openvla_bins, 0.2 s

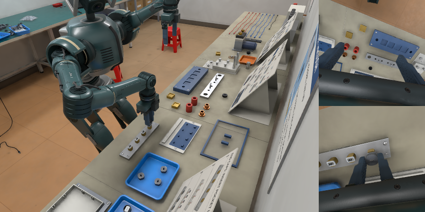R -45 65 1024, 3 80 60, 51 -53 68, 25. L 53 -337 1113, 3 80 60, 39 -56 73, 110. Base. Camera 725, -3 -80 -60

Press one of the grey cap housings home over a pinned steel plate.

128 128 128 128 128 128 23 128 128 128 128 128 128 255 128 128 128
